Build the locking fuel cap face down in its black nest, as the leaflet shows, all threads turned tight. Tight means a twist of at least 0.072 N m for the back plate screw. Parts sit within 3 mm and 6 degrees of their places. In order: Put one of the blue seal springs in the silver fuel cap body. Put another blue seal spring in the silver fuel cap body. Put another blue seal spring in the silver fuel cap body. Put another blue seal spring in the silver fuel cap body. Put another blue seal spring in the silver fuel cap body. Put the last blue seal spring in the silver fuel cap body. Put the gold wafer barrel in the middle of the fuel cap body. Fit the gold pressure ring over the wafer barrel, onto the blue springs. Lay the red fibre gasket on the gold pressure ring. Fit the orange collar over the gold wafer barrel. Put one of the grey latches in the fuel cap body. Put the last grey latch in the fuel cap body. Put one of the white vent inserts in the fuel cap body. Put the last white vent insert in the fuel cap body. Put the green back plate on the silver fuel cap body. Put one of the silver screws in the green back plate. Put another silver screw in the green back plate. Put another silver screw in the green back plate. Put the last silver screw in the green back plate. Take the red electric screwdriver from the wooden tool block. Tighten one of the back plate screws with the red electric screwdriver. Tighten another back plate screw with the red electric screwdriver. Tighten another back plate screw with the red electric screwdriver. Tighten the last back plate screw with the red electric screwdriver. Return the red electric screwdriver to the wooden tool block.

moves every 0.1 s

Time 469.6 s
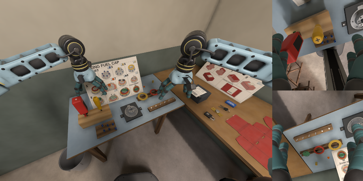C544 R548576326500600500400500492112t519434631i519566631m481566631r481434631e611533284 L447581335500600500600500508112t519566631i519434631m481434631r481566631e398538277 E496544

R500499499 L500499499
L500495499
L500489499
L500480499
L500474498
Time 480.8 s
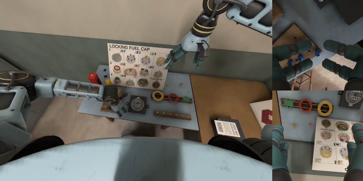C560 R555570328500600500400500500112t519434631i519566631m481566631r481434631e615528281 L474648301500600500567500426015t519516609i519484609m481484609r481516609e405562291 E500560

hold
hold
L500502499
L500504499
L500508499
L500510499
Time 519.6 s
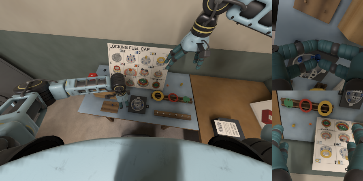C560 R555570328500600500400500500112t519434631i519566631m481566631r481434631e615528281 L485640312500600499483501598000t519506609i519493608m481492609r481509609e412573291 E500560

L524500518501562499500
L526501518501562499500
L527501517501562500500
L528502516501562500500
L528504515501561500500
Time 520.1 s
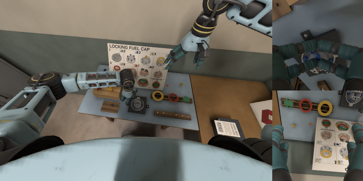C560 R555570328500600500400500500112t519434631i519566631m481566631r481434631e615528281 L494640320500600500560501580000t519506609i519493608m481492609r481509609e423570297 E500560

L525509512500552499500
L520513509500541499500
L513517505500526499500
L506519502
L502514500
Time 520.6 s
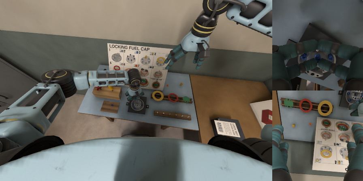C560 R555570328500600500400500500112t519434631i519566631m481566631r481434631e614528281 L502645323500600499592501539000t519506609i519493608m481492609r481509609e432571300 E500560

L500509499501502500500
hold
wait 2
L499499499
hold
L498500499
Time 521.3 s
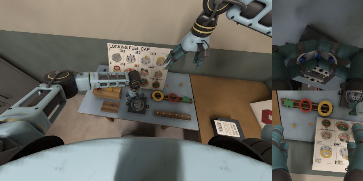C560 R555570328500600500400500500112t519434631i519566631m481566631r481434631e614528281 L502648323500600500593501538000t519506609i519493608m481492609r481509609e432572300 E500560

L498502499
L499503499
L499504499
L499504499
L499504499
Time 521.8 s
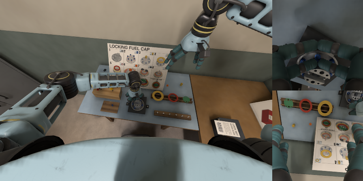C560 R555570328500600500400500500112t519434631i519566631m481566631r481434631e614528281 L502649323500600500593501538000t519506609i519493608m481492609r481509609e433572299 E500560

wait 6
L499499499
hold
hold
L499501499t500500499i500501499m500502498r500497498
L499502499t500503500i500497500m500498499r500501499
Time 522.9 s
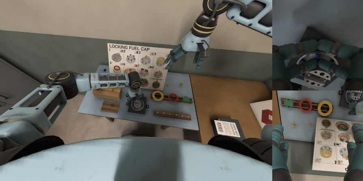C560 R555570328500600500400500500112t519434631i519566631m481566631r481434631e614528281 L502650323500600500593500538000t519507608i519493608m481492609r481509609e433572299 E500560

Lt500508501i500493501m500494500r500505500
L499500499t500508501i500492501m500493500r500507500
L499492499
L498483498500498499500i500496500
L492476493500490499500
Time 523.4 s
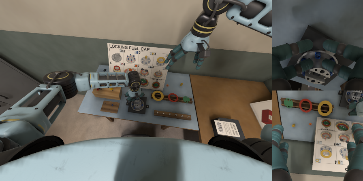C560 R555570328500600500400500500112t519434631i519566631m481566631r481434631e614528281 L502647323500600500592500538014t519515609i519485609m481485609r481515609e432572299 E500560

L484473486500479500500
L473476476500464500500
L464480468500452500500
L458486461500443500500e453499481
L455490458499439500500
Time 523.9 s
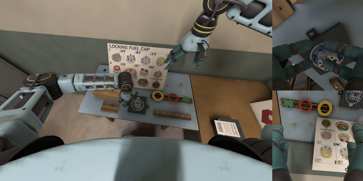C560 R555570328500600500400500500112t519434631i519566631m481566631r481434631e615528281 L491639313501600501561499580014t519515609i519484609m481485609r481516609e419570296 E500560

L453494461499437500500
L450498469499436500500
L450503481499435500500
L450509491498434501500
L453516499498434501500
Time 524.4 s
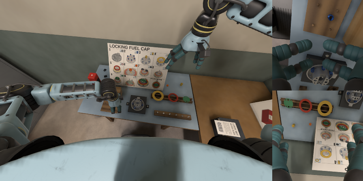C560 R555570328500600500400500500112t519434631i519566631m481566631r481434631e615528281 L473640305501600501480500598014t519515609i519484609m481485609r481516609e401571284 E500560

L456521502499436501500
L462522504499442501500e480500476
L469520504500451500500
L480517502500467500500
L489514501
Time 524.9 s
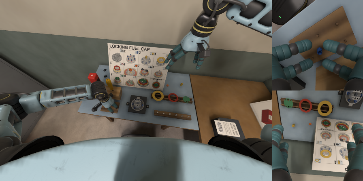C560 R555570328500600500400500500112t519434631i519566631m481566631r481434631e615528281 L460648306501600500423501564014t519515609i519484609m481485609r481516609e394571274 E500560

L496509500
L499505500
L500502499
hold
hold
hold
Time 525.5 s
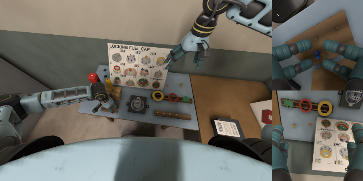C560 R555570328500600500400500500112t519434631i519566631m481566631r481434631e615528281 L460649306500600500421500562014t519515609i519484609m481485609r481516609e394572274 E500560

L500503499
L500506499
L500509499
L500509499
hold
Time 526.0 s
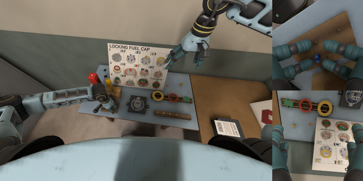C560 R555570328500600500400500500112t519434631i519566631m481566631r481434631e615528281 L460652306500600500421500562014t519515609i519484609m481485609r481516609e394573274 E500560

L500503499
L500501499
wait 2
Lt500495500i500505500m500505500r500495500
hold
Lt500495500i500505500m500505500r500495500
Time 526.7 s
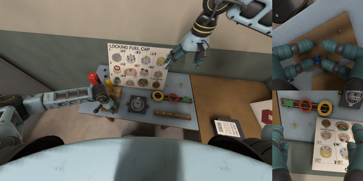C560 R555570328500600500400500500112t519434631i519566631m481566631r481434631e615528281 L460653306500600500421500562008t519512610i519487609m481488609r481513609e394573274 E500560

Lt500495500i500505500m500505500r500495500
Lt500495500i500505500m500505500r500495500
Lt500495500i500505500m500500499r500500499
Lt500499499i500501499m500501499r500499499
Lt500499498i500502498m500503498r500497498
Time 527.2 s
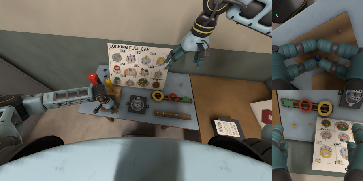C560 R555570328500600500400500500112t519434631i519566631m481566631r481434631e615528281 L460653306500600500421500562000t519506610i519493610m481491609r481510609e394573274 E500560

Lt500498498i500503498m500504499r500496499
Li500504498m500505499r500495499
L500498499i500502499m500503499r500496499
L500496499
L500490498500505500500
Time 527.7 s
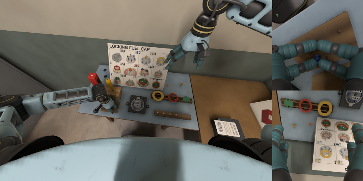C560 R555570328500600500400500500112t519434631i519566631m481566631r481434631e615528281 L460652306500600500421500562000t519506609i519493609m481492609r481509610e394573274 E500560

L499483497500516500500t500499499r500497498
L499479495500531500500
L500480492500546501500
L503483491500557501500
L507486491500563501500e501489509
